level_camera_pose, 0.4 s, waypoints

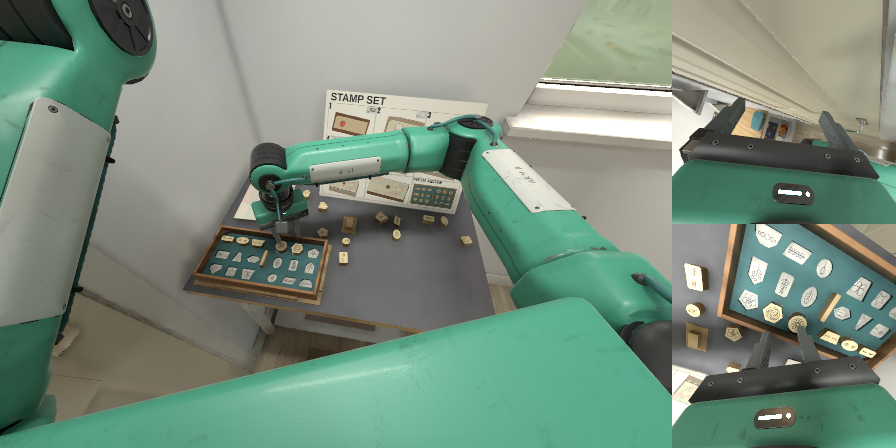R -121 494 349, -1 100 -1, -91 -1 -42, 38. L -328 -207 40, -66 53 -54, 1 72 70, 110. Base. Head -12 52. Camera 559, 0 79 61, 100 0 0
R470623337499600499409499458038 L418448260434553446501572570110 B500500500 E500500

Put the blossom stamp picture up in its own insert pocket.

R490625348499600499410499456038
